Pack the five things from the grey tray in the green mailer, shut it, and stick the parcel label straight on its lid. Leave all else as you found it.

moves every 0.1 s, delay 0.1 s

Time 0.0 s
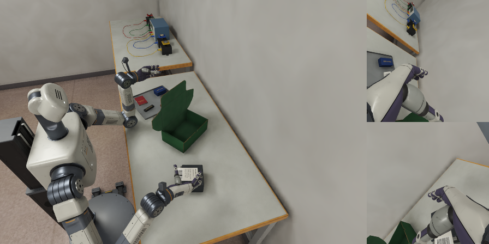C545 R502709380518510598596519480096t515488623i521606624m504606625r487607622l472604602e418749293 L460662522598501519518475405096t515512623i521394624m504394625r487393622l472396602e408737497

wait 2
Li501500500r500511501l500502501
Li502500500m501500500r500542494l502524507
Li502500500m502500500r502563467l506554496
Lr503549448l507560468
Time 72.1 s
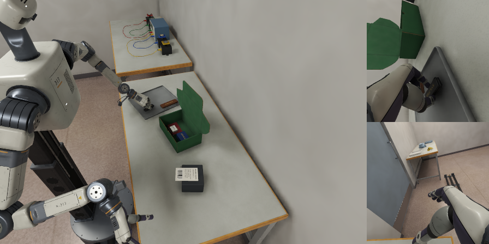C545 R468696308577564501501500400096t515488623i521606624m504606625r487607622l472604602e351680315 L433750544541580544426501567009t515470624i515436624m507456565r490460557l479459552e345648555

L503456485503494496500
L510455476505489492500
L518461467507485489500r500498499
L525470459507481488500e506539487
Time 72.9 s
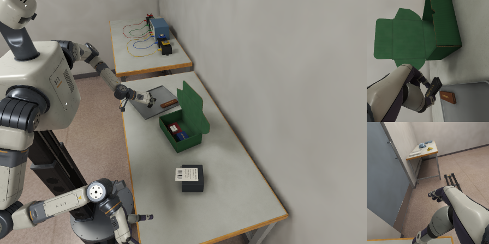C545 R468696308577564501501500400096t515488623i521606624m504606625r487607622l472604602e351680315 L445725523536567566409510540009t515470624i515436624m507455563r490457556l478458551e352656552

L541491452496476501500
L542493453495475502500
L544496455494474501500e559543428
L544500460493474501500
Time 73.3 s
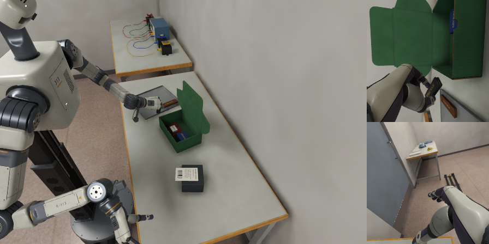C545 R468696308577564501501500400096t515488623i521606624m504606625r487607622l472604602e351680315 L460721506514569571401511509009t515470624i515436624m507455563r490457556l478458551e367681529

L543505465492473502500
L540509471491474504500
L535512477491476505500
L528512484493480504500
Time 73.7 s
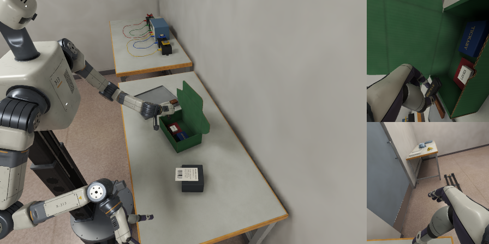C545 R468696308577564501501500400096t515488623i521606624m504606625r487607622l472604602e351680315 L475723492488576564404507473009t515470624i515436624m507455563r490457556l478458551e389689503

L519510490495485503500
L510507495497492502500
hold
hold
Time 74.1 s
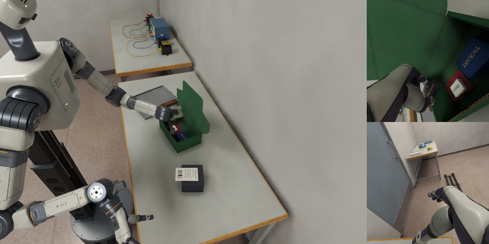C545 R468696308577564501501500400096t515488623i521606624m504606625r487607622l472604602e351680315 L482727487472579554412500453009t515470624i515436624m507455563r490457556l478458551e401687490

L500500501500500499500
L500500500
L500500500
L500501500
L500509500
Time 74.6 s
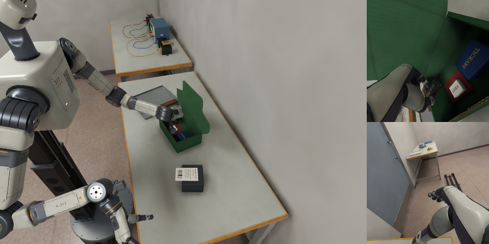C545 R468696308577564501501500400096t515488623i521606624m504606625r487607622l472604602e351680315 L483727487472580553412500453009t515470624i515436624m507455563r490457556l478458551e401687489

L499520500
L499532499
L499539499
L500536499
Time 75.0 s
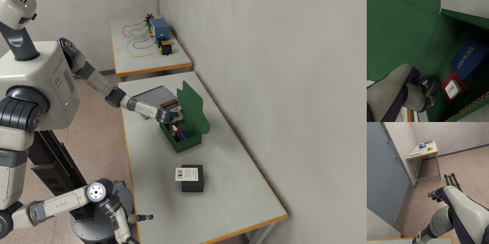C545 R468696308577564501501500400096t515488623i521606624m504606625r487607622l472604602e351680315 L482733487472580553412500453009t515470624i515436624m507455563r490457556l478458551e401687488

L500529499
L501518500
L500512500t500488497i502511497
Lt500496499i501504499
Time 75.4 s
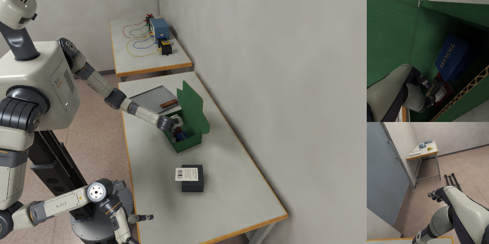C545 R468696308577564501501500400096t515488623i521606624m504606625r487607622l472604602e351680315 L482744487472580553412500453009t515470624i515436624m507455563r490457556l478458551e401687485

Lt500501500i500499500
Lt501503500i500497500
Lt501505500i500495500
Lt501507500i500494500m500501505r500500503l500500503
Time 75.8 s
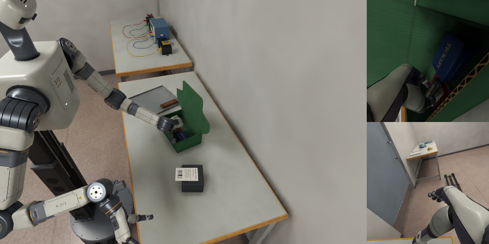C545 R468696308577564501501500400096t515488623i521606624m504606625r487607622l472604602e351680315 L482746487472580553412500453012t515472624i515434625m507455563r490457556l478458551e401687484

Lt500505500i500496500m500502507r500501504l500501503
Lm500502507r500502507l501502506
Lm500500506r500501504l500501503
Lr500499503l500500503
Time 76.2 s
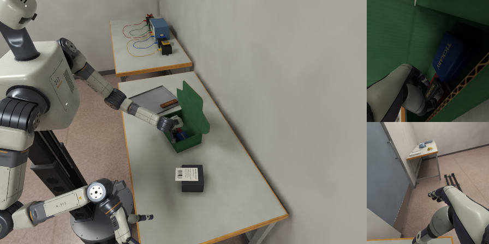C545 R468696308577564501501500400096t515488623i521606624m504606625r487607622l472604602e351680315 L482746487472580553412500453020t515478624i515429625m507457569r490459561l478460555e401688484

Lm499499503r500500502l500500502
Lr500500502
hold
Lr500501501l501500501
L500498500r500501501
L500494500l500501501
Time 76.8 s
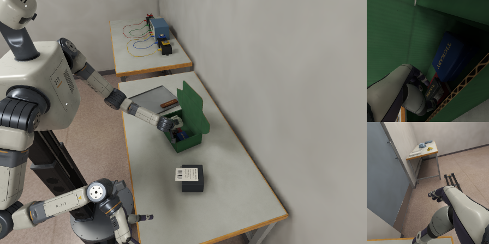C545 R468696308577564501501500400096t515488623i521606624m504606625r487607622l472604602e351680315 L482746487472580553412500453021t515478624i516428625m506457574r490459565l478460559e401688484

L500485500l500501501
L499474501499501501500r500500501e499499512
L498464504498506503500
L495459509496512506500
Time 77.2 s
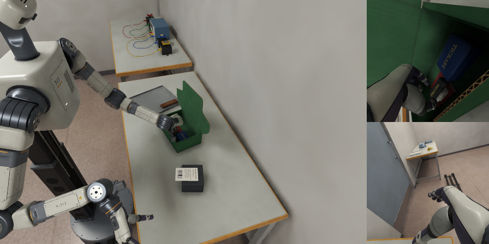C545 R468696308577564501501500400096t515488623i521606624m504606625r487607622l472604602e351680315 L482741487472580553412500453021t515478624i516428625m506457574r490460566l478461560e400688486

L492459514493518508500
L489460518491522510500
L486462523490524510500t500510500i500489500
L484465527490526510500
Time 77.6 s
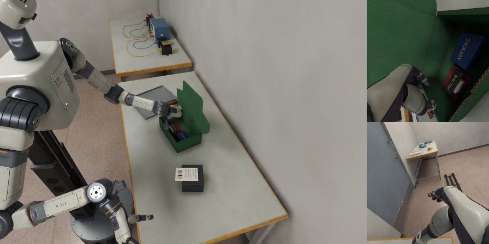C545 R468696308577564501502500400096t515488623i521606624m504606625r487607622l472604602e351680315 L480726491476582552404489473021t515478624i516428625m506457574r490460566l479461560e396688499

L484468531491527508500
L485471535492527507500
L487475538493528507500
L489479541493528507500
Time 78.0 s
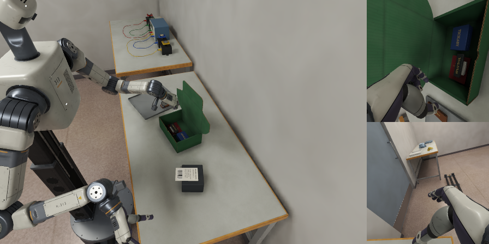C545 R468696308577564501502500400096t515488623i521606624m504606625r487607622l472604602e351680315 L474714502484586549403477508036t515488624i515418625m506457574r490460566l479461560e387684517

L490482544493528507500
L490484547493529506500
L490488549493529504500
L489493551493528502500
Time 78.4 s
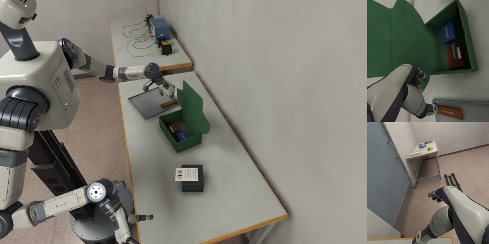C545 R468696308577564501502500400096t515488623i521606624m504606625r487607622l472604602e351680315 L471706518494589546415471545036t515488624i516418625m506457574r490460566l479461560e379674535

L489502552494526497500
L488511551495523490500
L489524547496519484500
L490536543498514479500
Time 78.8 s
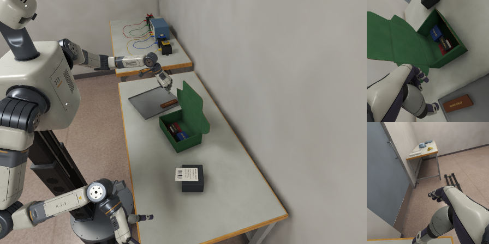C545 R468696308577564501502500400096t515488623i521606624m504606625r487607622l472604602e351680315 L467706537512592538435478573036t515488624i515418625m506457574r490460566l479461560e368664547

L493548537500509478500
L497558530501505480500
L502561523502503484500
L505558516502503489500
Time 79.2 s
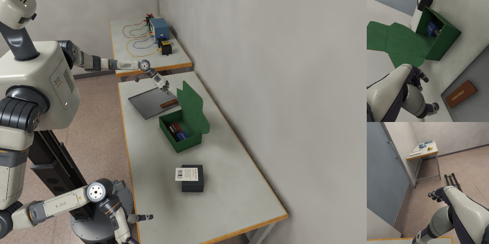C545 R468696308577564501502500400096t515488623i521606624m504606625r487607622l472604602e351680315 L465722551540585533442495581036t515488624i515418625m506457574r490460566l479461560e355667545

L506546510502502494500
L505530505501502497500
L503515502
hold
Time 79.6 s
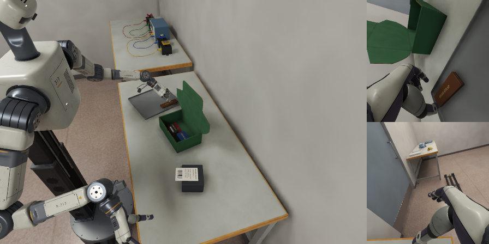C545 R468696308577564501501500400096t515488623i521606624m504606625r487607622l472604602e351680315 L468740556550580533444500583036t515488624i515418625m506457574r490460566l479461560e359676536

L500501500
hold
hold
L502508502
L503515503
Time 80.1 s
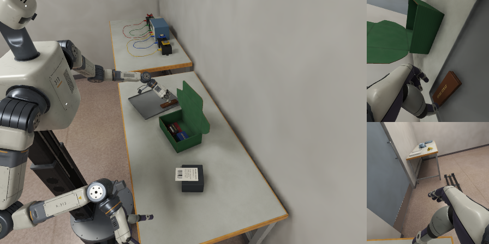C545 R468696308577564501501500400096t515488623i521606624m504606625r487607622l472604602e351680315 L468742556550580533445500583036t515488624i515418625m506457574r490460566l479461560e360677535

L504523504
L504523505
L504519504
L502512502
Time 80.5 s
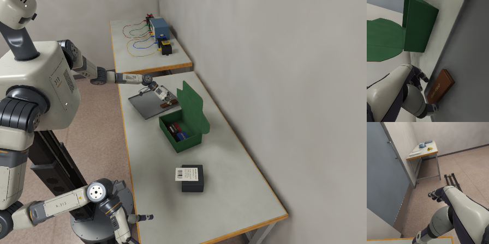C545 R468696308577564501501500400096t515488623i521606624m504606625r487607622l472604602e351680315 L469747557550580533445500583036t515488624i515418625m506457574r490460566l479461560e365680532

L501506500
L500502500
hold
Lt500493500i500506500
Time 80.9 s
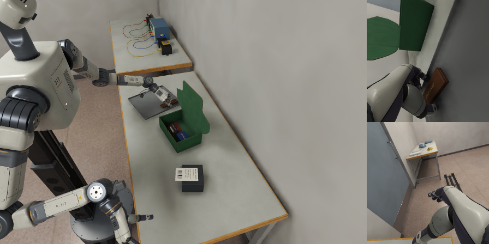C545 R468696308577564501501500400096t515488623i521606624m504606625r487607622l472604602e351680315 L470752558550580533445500583036t515488624i515418625m506457574r490460566l479461560e368680531

Lt500487500i500512500
Li500512500
Lt500498500i500503500r500500499l500500499
Lt500493499i500507499m501500498r500500497l501499498
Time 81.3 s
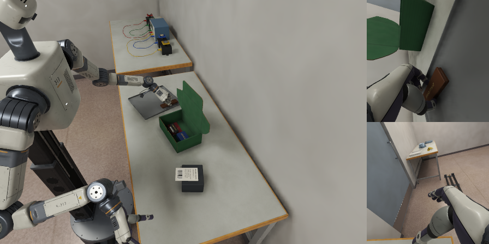C545 R468696308577564501501500400096t515488623i521606624m504606625r487607622l472604602e351680315 L470752558550580533445500583022t515479624i515427625m506457574r490460566l479461560e368680531

Lt501486497i501514497m501500497l501500497
Lt501485497i502514497m500500497r500500497l501500497
Lt501483496i502517496m500500497r500500497
Lm500500497r500500497l501500497
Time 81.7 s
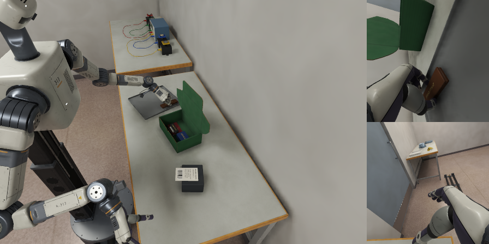C545 R468696308577564501501500400096t515488623i521606624m504606625r487607622l472604602e351680315 L470752558550580533445500583020t515477624i516428625m506457571r490460563l479461557e368680531

Lm500500497r500500497
Lm500500497r500500497l500500498
Lm500500497r500499497l500500498
L500498500
L500495500m500500497l500499498
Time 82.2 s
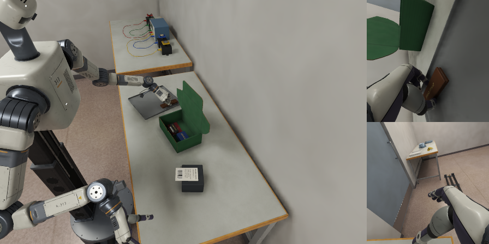C545 R468696308577564501501500400096t515488623i521606624m504606625r487607622l472604602e351680315 L470752558550580533445500583020t515477624i515428625m506456566r491460559l479461553e368680531

L499487499m500499498r499499498
L497477498
L495463496
L494450494500499500500m500499499r500498499l500499500
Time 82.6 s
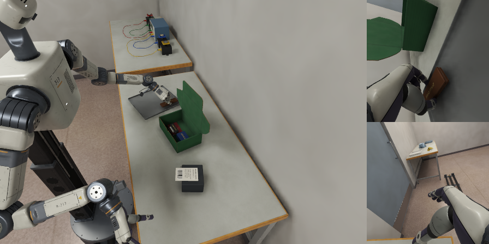C545 R468696308577564501501500400096t515488623i521606624m504606625r487607622l472604602e351680315 L469748558550580533445500583020t515477624i515428625m506456564r490458556l479460551e365679533

L493441487500499501500
L493438479500500503500
L492440468501500504500
L491446457501500506500
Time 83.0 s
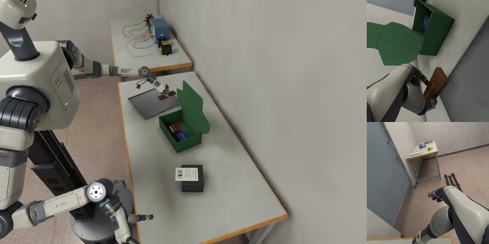C545 R468696308577564501501500400096t515488623i521606624m504606625r487607622l472604602e351680315 L467727553549580534444499583021t515477624i515428625m506455563r490457556l478459551e354671541

L490455446500498507500e492486510
L491465440499495508500e501500500
L493475436498490509500e511514490
L497483435497485510500e522525481
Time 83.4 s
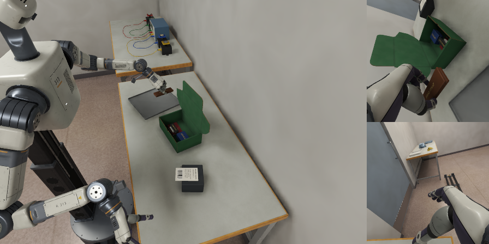C545 R468696308577564501501500400096t515488623i521606624m504606625r487607622l472604602e351680315 L463710535541584536443493582021t515477624i515428625m506455563r490457556l478459551e351665546

L501491439496481511500e531533472
L506496444496477510500e539537463
L511502451497474509500
L516507456498472508500
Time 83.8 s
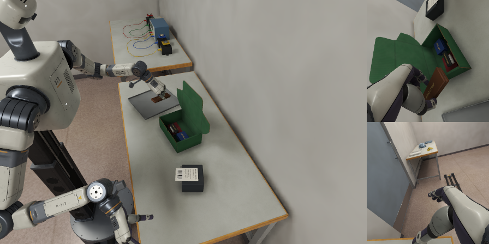C545 R468696308577564501501500400096t515488623i521606624m504606625r487607622l472604602e351680315 L462705513521589539427488567021t515477624i515428625m506455563r490457556l478459551e361676537

L520510463500471506500
L524512469502471505500
L526514474503471503500
L528517476505471501500
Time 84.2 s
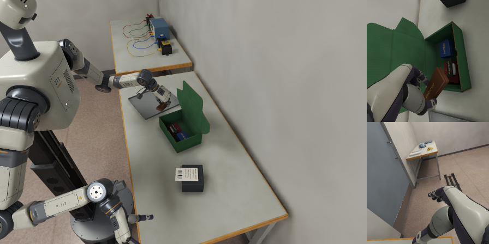C545 R468696308577564501501500400096t515488623i521606624m504606625r487607622l472604602e351680315 L468709498498591542409481537021t515477624i515428625m506455563r490457556l478459551e378686519

L527519478507472498500
L527520478509472496500
L526521479511473494500
L525522479512474493500
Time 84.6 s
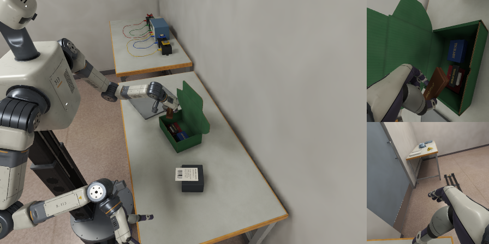C545 R468696308577564501501500400096t515488623i521606624m504606625r487607622l472604602e351680315 L478715490482587545402480499021t515477624i515428625m506455563r490457556l478459551e391689502

L522522479513476492500t500484496l500499500
L519522480512477492500
L515519484510481492500
L510514490507486494500
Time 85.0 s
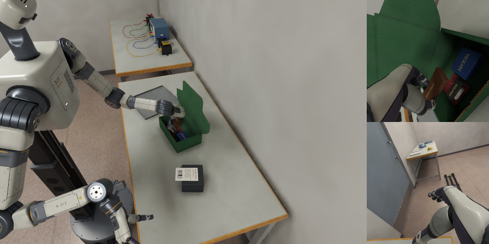C545 R468696308577564501501500400096t515488623i521606624m504606625r487607622l472604602e351680315 L486723482474582551407492465021t515477624i515428625m506455563r490457556l478458551e402687485

L506508495504492496500
L502504498
hold
hold
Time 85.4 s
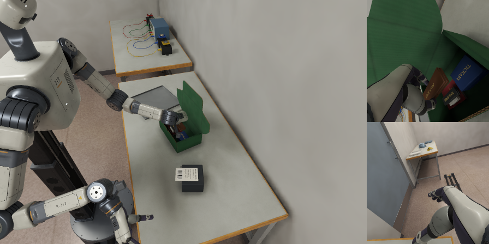C545 R468696308577564501501500400096t515488623i521606624m504606625r487607622l472604602e351680315 L489727479471580553412500452021t515477624i515428625m506455563r490457556l478458551e406684478

hold
L500508499
L500516499e502498503
L500528499e504497504
